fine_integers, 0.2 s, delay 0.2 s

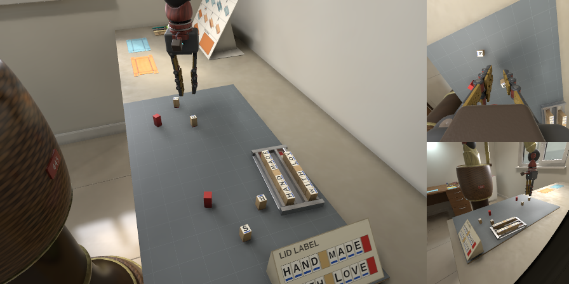R 502 350 111, 1 -1 -100, 98 -22 1, 28. Camera 443 -407 522, 14 75 -65, 98 -20 -2
50210,35021,11138,24445,19542,83,2751

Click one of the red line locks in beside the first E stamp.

46230,40495,8919,24824,19209,74,2751
